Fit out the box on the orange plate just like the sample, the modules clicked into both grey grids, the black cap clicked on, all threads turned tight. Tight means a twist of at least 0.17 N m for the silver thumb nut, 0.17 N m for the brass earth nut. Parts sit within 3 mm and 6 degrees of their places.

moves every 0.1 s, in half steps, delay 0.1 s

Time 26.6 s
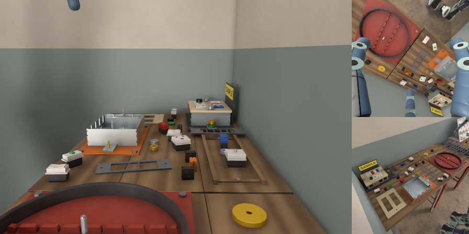C514 R441482355500600500492500600142t500418647i571541647m429541647e367400395

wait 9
Rt500501500i499499500m501499500
Rt500508500i491495501m509495501
Rt500526506i475486506m525486506
Rt500531506i468482505m532482505
Rt500529502i468482501m532482501
Rt500518499i469482497m531482497
Rt500512497i474485495m526485495
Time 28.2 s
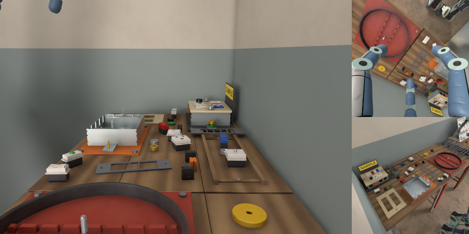C514 R441482355500600500492500600069t500454652i535520651m465520651e367400395

Rt500512495
hold
hold
B503502500
B511508500
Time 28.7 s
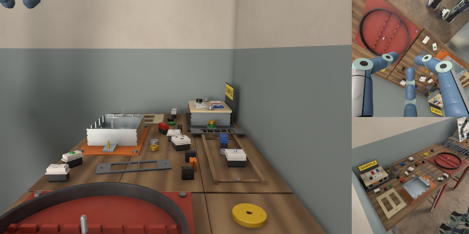C514 R441482355501600500492500600027t500468646i514508647m486508647e367400396

B521517500
B530524500
B536529500
B536529500
B531525501
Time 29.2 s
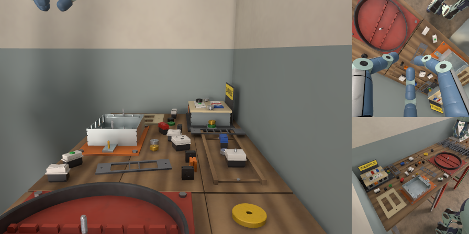C514 R455482368501600500492500600027t500468646i514508647m486508647e381400409

B523518501
B512509500
hold
hold
hold
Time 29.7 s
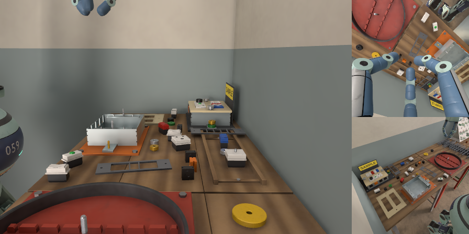C514 R462482375500600500492500600027t500468646i514508647m486508647e387400415

hold
hold
hold
hold
R513496526500510500500
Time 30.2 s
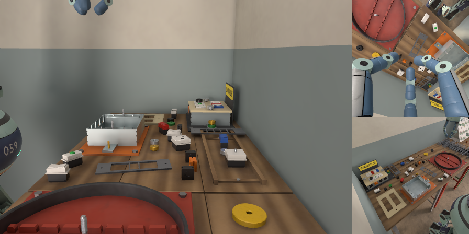C514 R462482375500600500492500600027t500468646i514508647m486508647e387400415

R527492554500522500500
R538494579500530500500
R543498591500534500500
R545500595500538500500
R547500595500538500500
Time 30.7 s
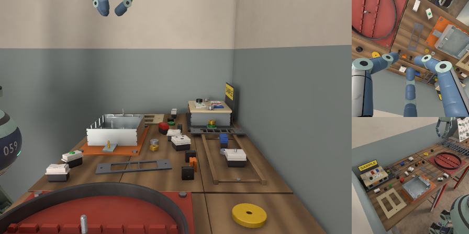C514 R471481392500600499516501599027t500468646i514508647m486508647e390401417

R546500597501538498500
R546502597503538499500
R546506597503538499500
R547512595501538498500
R546518593501538498500
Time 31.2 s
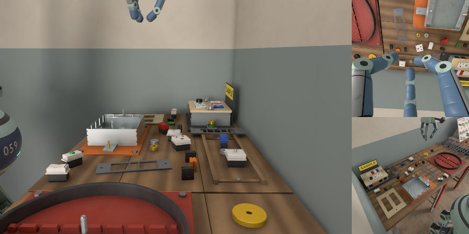C514 R483482419500600499550501587027t500468646i514508647m486508647e399404421

R545526592501538498500
R544536589503538499500
R541544585503538499500
R539556582501538498500
R536564575501538498500
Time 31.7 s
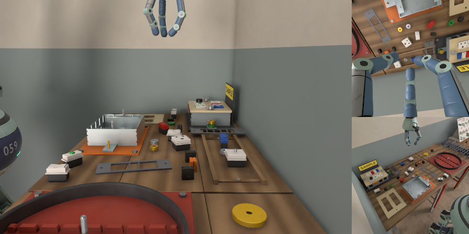C514 R495491443500600500577500564027t500468646i514508647m486508647e413411429

R532574569501538498500
R530582561501538498500
R524590550503538499500
R519594543503538499500
R517598535500538500500
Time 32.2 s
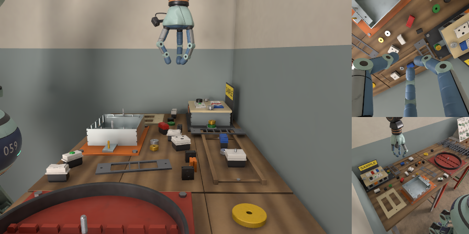C514 R503513460500600500594500533027t500468646i514508647m486508647e426422437

R514600528500536500500
R511602522501536498500
R507602516501538498500
R504600509501536498500
R502592505501532498500
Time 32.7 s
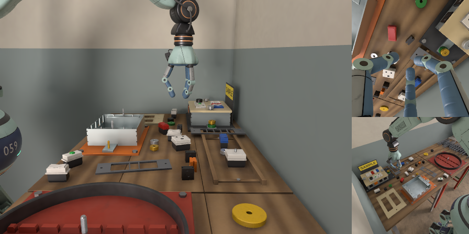C514 R506541466499600500600501498027t500468646i514508647m486508647e436436442

R501576503501524498500
R500560500500516500500
R500534500500508500500
R500512500
hold
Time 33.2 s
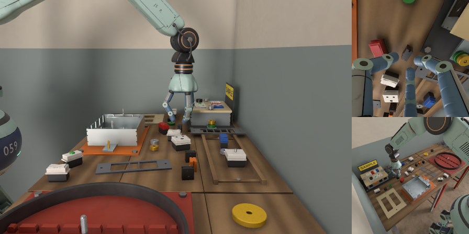C514 R506557467499600500598501481027t500468646i514508647m486508647e441442444

hold
R500514504
R499528506500502500500
R497530505
R499520502
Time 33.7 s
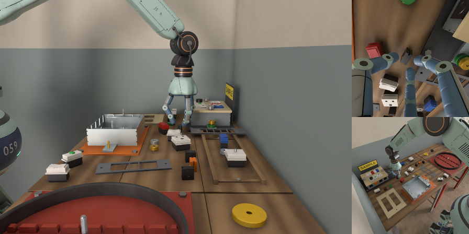C514 R506560468499600500598500480027t500468646i514508647m486508647e442445445

R500512500
R500504500
hold
hold
Rt500504501i497498500m503498500
hold
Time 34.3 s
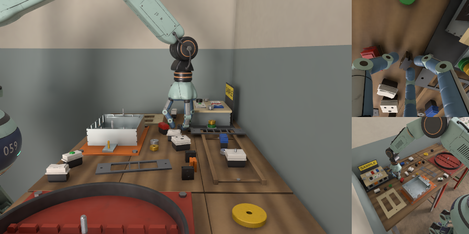C514 R506563468500600500598500481026t500468646i514508647m486508647e442446445

Rt500504501i497498500m503498500
Rt500504501i497498500m503498500
Ri497498500m503498500
Rt500504501i496498500m504498500
Rt500506500i497498499m503498499
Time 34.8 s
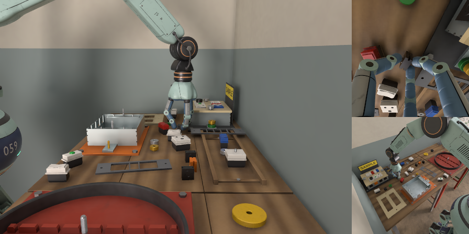C514 R506563468500600500598500481015t500475648i509505647m491505647e442446445

Rt500506499
Rt500507499
Rt500508498i498498498
Rt500508498m502497498
Rt500510497i497496498m503496498
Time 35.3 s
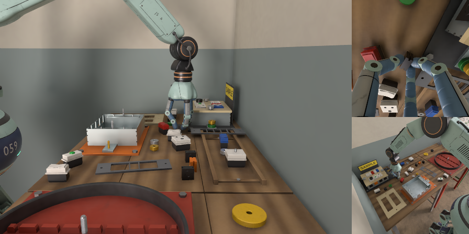C514 R506563468500600500598500481010t500479649i507506647m492506647e442446445

R500496500t500511496i497494497m503494497
R497474498500498500500t500512495i497492498m503493497
R489452496
R465446485500496500500
R440450473500494500500
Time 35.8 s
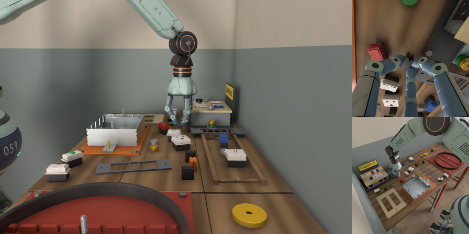C514 R504556467500600500598500482009t500480649i507506647m493506647e438438443

R423458466500494500500
R413470463500494500500
R410478461499494502500
R408484460499494502500
R408488460499492502500
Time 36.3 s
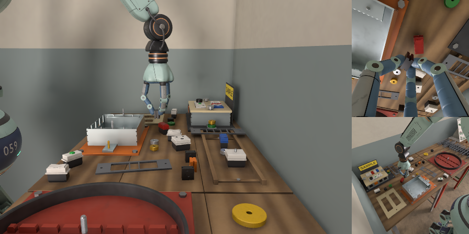C514 R482547457501600500599499488009t500480649i507506647m493506647e423420437

R408490460499492502500
R409494462499494502500
R407496461499494502500
R410496461501494503500
R413498463501494503500
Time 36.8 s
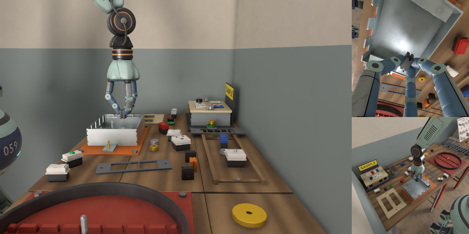C514 R457545446501600500600499494009t500480649i507506647m493506647e409409431

R425500467499494502500
R435502473
R455508482500498500500
R475516488500498500500
R490514494
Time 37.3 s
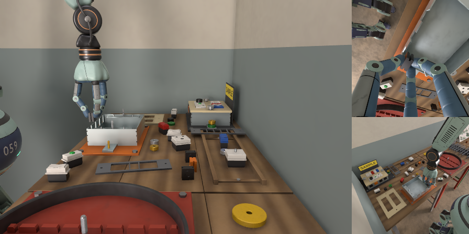C514 R440546439501600500600499498009t500480649i507506647m493506647e403406428

hold
hold
hold
R501504503
R500508504
R500512504502500501500
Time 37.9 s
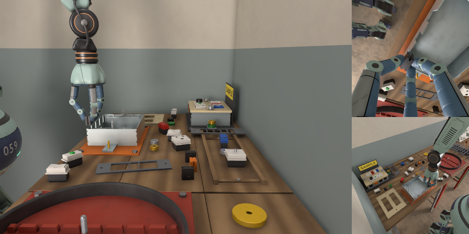C514 R439548439500600500600500498009t500480649i507506647m493506647e404407429

R499514502
R500516500
R500516500
R500516500
R500514500
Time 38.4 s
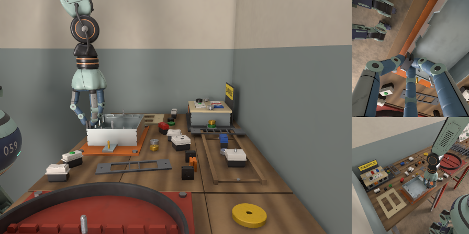C514 R439552439500600501600500498009t500480649i507506647m493506647e408409430

R500508500
R500504500t500510496
Rm501496498
Rm501496499
Rt500496499i503502500m497502500
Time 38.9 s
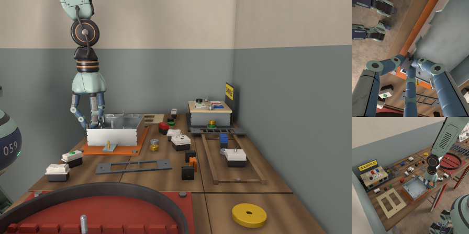C514 R439553439500600501600500498009t500480649i507505647m493505646e409410430

hold
Rt500496499
Rt500496499i504501500m497501500
Rt500495499i504501500m496501500
Rt500493500i502501500m495501500
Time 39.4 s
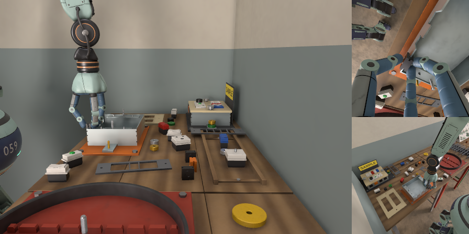C514 R439554439500600501600500498017t500475647i511507647m491507645e410410430

Rt500492501m494501502
Rt500492501m493502503
Rm496502502
Rm497502502
Rm499501501
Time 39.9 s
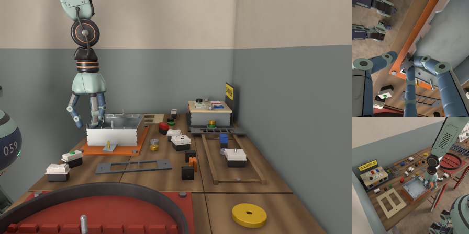C514 R439553439500600501600500498028t500464648i512508647m488508646e409410430

Rm501501501
Rm502501501
Rm503501500
R504500500m503501501
R506496501m501502501
R506484501m498502501
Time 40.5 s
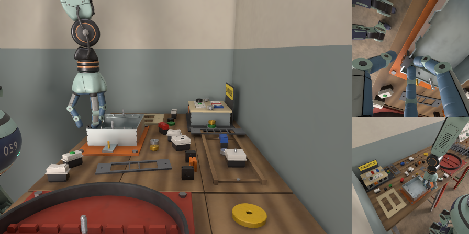C514 R439553439500600501600500498026t500464648i512508647m491508646e409410430

R503476499t500501500m497500501
R500482500t500503499i501500500m497499500
hold
Rt500503499m498499500
hold
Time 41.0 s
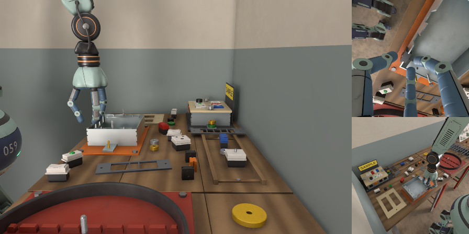C514 R440550439500600501600500498026t500466647i513508647m488508647e406408429

R504496497500502500500m499500500
R520480488500516500500
R543464476500532500500
R571468464500544500500
R590480454498552499500
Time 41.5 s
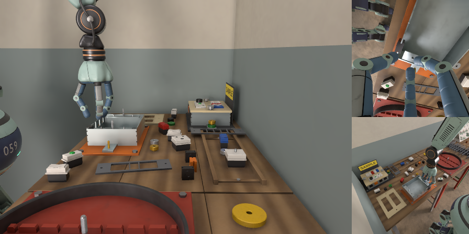C514 R449544435500600501597500477026t500467647i513508647m487508647e405407426

R599492450497554501500
R602496450498556499500
R600500449498556499500
R600500449498556499500
R600502449498556499500i500499499
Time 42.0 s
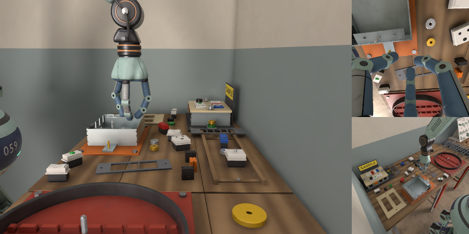C514 R476543421499600500573501432026t500467647i513508647m487508647e419415421

R600504449499556497500
R600510449499556497500
R596516451498556499500
R589530456498554499500
R577544461499548497500
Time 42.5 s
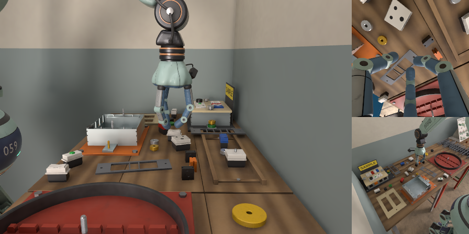C514 R502546407499600500529500404026t500467647i513507646m487508647e435430415

R551554474499538497500
R525556489501528498500
R508536498
R500514500498504499500
R499502502498500499500
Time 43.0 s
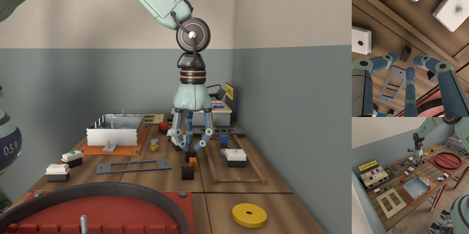C514 R509557404500600500507500400026t500467647i513507646m487508647e442440412

R499500502
R500502500
R501516503500496500500
R500530504500494500500
R500530504
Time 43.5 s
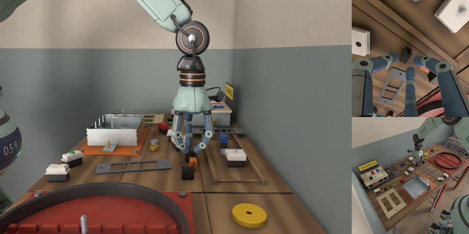C514 R509560404500600500510500400026t500467647i513507646m487508647e443442413

R501520503
R500510500
hold
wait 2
Rt500503502i497498500m503498500
hold
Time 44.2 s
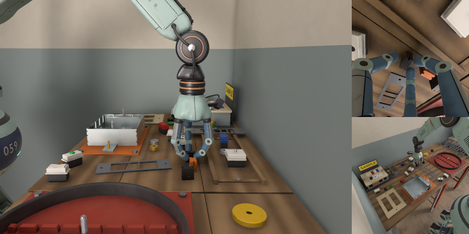C514 R509563404500600500510500401026t500468647i513507646m487508647e444443413

Rt500504501i497498500m503498500
Rt500505500i497498500m503498500
Rt500506500i497498500m503498500
Rt500506500i497499500m503498500
Rt500507500
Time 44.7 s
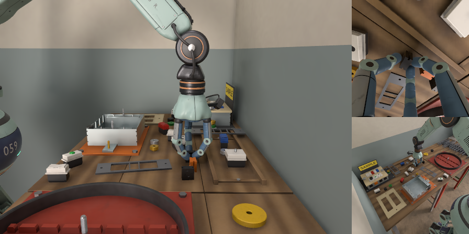C514 R509563404500600500510500401014t500475649i508504647m491505647e444443413

Rt500507499
Rt500508498i499499500m502499499
Rt500510497i498497499m503497498
Rt500511496i497495499m504496497
Rt500512495i497494498m503494497
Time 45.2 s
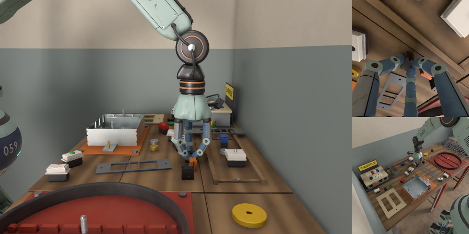C514 R509563404500600500510500401010t500480649i508506647m493506647e444443413

R500496500500498500500t500513494i497492497m503492496
R496474503500492500500m504491496
R490450506500484500500
R470438520500472500500
R448436535500460500500
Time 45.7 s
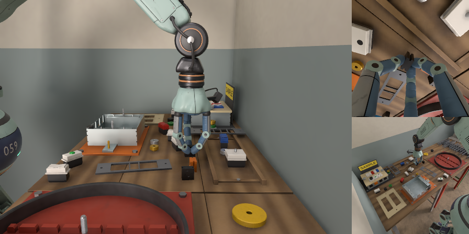C514 R508556405500600500519500402009t500481648i507506647m493506647e440436414

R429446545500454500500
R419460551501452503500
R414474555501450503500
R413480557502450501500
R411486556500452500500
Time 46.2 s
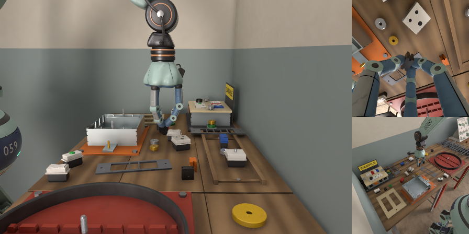C514 R488544418501600500559500419009t500481648i507506647m493506647e424419421

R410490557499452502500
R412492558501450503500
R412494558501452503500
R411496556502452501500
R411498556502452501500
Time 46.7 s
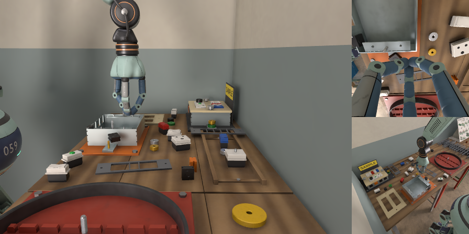C514 R463542434501600500589499454000t500489645i507500646m494500645e409409427

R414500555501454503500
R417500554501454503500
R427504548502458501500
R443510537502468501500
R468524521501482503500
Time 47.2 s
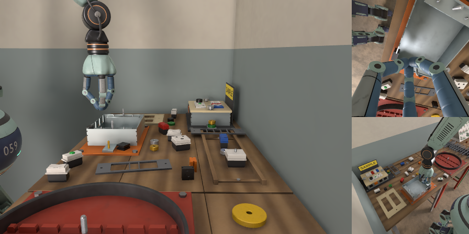C514 R442542448501600500600499493000t500489645i507500646m494500645e400405431

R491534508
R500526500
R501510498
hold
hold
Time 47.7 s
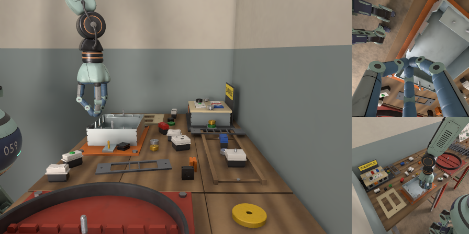C514 R439548450499600500600501499000t500489645i507500646m494500645e404407433

R519486483500512500500
R538472462500526500500
R555476444500536500500
R567486430498542499500
R574494427498544499500
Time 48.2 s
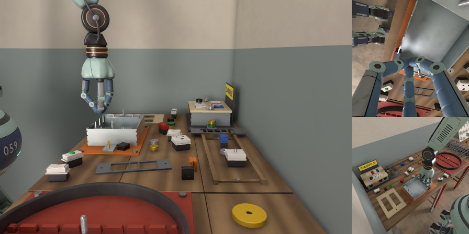C514 R448543440500600501598501478000t500489645i507500646m494500645e405407427

R575498423498544499500
R574500422498544499500
R574500422498544499500
R574500425498544499500
R574500425498544499500
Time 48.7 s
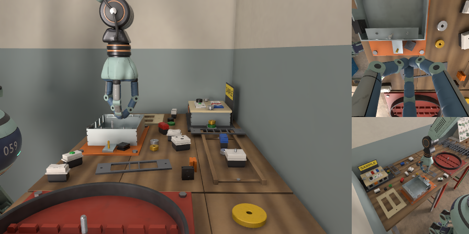C514 R468542420500600501580501440000t500489645i507500646m494500645e415413420

R574500425498544499500
R574502425498544499500
R575504423498546499500
R573504424498544499500
R572510426498544499500
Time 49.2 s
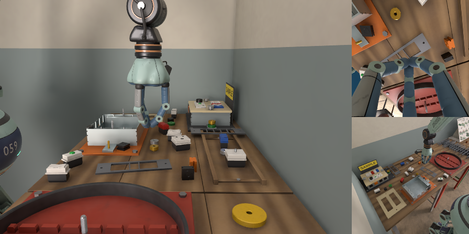C514 R488543399499600500549501413000t500489645i507500646m494500645e427423410

R571518427498544499500
R565532433498542499500
R555544444499538497500
R536554465499530497500
R516554484498520499500
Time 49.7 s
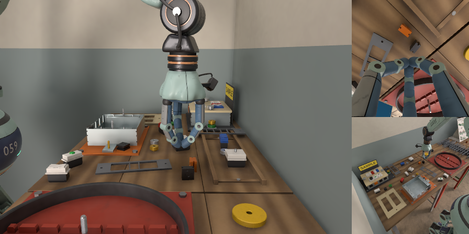C514 R505551381500600500512501401000t500489645i507500646m494500645e439438401

R505534496498510499500
hold
R499500502
hold
Rt500488502i506507500m493507501
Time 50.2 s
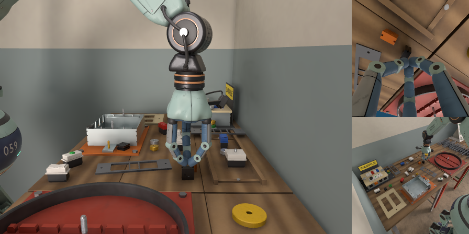C514 R506557380500600500505500400000t500489645i507500646m494500645e441441401

Rt500479502
hold
Ri503503501m497503501
hold
hold
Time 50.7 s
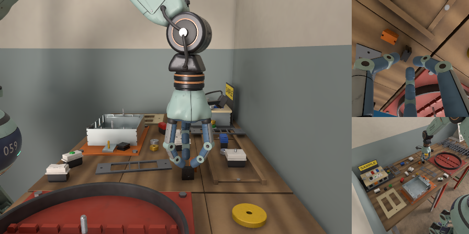C514 R506557380500600500506500400025t500468647i513507647m487507647e441441401

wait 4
R502516501500498500500
R503530504
R503532504500498500500
R501522503
R500510500
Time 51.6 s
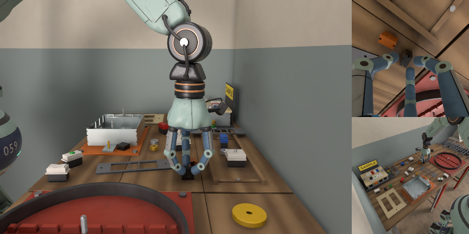C514 R507562381500600500507500400025t500468647i513507647m487507647e443444401

hold
hold
hold
Rt500503502i497498500m503498500
hold
Rt500503501i497498500m503498500
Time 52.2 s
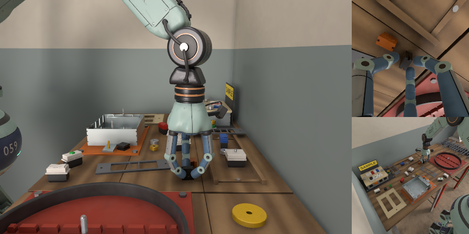C514 R507563381500600500507500400021t500470648i511506647m489506647e443444401

Rt500505501i497498500m503498500
Rt500506500i497498500m503498500
Rt500506500i497499500m503499500
Rt500508499m502499500
Rt500508499
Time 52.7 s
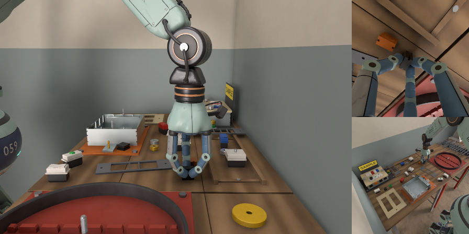C514 R507563381500600500507500400012t500477649i508505647m492505647e443444401

Rt500509498i498498499m502498499
Rt500511496i497496498m503497498
Rt500513494i496494497m504495497
Ri496492496m504493496
R500496500t500513494i496491496m504491496
